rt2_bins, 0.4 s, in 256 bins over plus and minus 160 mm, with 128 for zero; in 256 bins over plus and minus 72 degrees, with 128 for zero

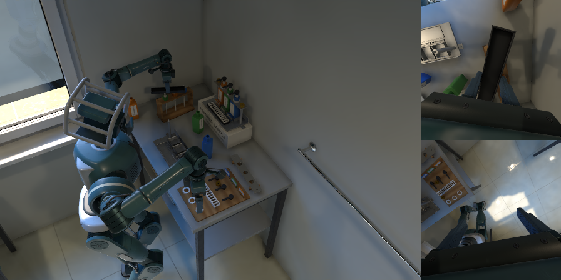R 362 -317 472, 0 0 -100, 0 -100 0, 110. L 322 626 224, 0 0 -100, 7 100 0, 39. Base. Camera 262 -1156 1640, 12 68 -72, 99 -16 1

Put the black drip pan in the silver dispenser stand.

0 128 128 128 128 128 128 0 128 128 128 128 128 128 175 137 77 128
